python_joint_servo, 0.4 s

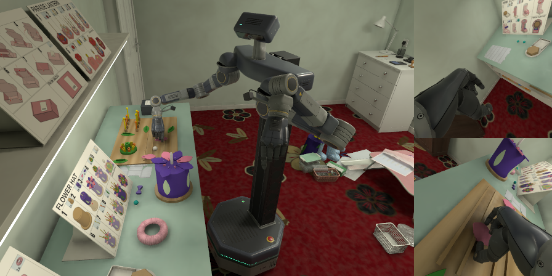R joints 70 56 -83 67 94 -79 -87, 455 -331 832, -1 1 -100, 21 98 1, 27, tips 16 18 107, 17 74 108, 6 44 69, -10 40 61, -21 40 55. L joints 104 92 -46 106 75 -107 43, 302 519 1219, 0 0 -100, -64 -77 0, 26, tips 15 -18 125, 15 -75 126, 6 -44 74, -10 -40 66, -22 -39 60. Torso joints 617. Base. Camera 736 1095 1730, -32 -79 -53, -93 38 0
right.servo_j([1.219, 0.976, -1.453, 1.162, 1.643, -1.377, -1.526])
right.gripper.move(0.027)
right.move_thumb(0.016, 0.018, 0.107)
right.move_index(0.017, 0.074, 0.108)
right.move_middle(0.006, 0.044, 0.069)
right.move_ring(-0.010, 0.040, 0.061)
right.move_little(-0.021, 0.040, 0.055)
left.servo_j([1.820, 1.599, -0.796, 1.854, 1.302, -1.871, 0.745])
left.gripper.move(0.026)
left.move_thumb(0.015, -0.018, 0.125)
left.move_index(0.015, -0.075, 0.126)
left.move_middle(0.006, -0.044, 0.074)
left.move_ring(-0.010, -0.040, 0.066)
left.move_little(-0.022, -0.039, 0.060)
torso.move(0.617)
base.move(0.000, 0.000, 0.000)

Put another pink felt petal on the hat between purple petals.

right.servo_j([1.228, 0.991, -1.442, 1.195, 1.645, -1.392, -1.489])
right.gripper.move(0.011)
right.move_thumb(0.016, 0.022, 0.106)
right.move_index(0.018, 0.069, 0.107)
right.move_middle(0.006, 0.044, 0.066)
right.move_ring(-0.010, 0.040, 0.058)
right.move_little(-0.021, 0.040, 0.053)
left.move_index(0.015, -0.075, 0.125)
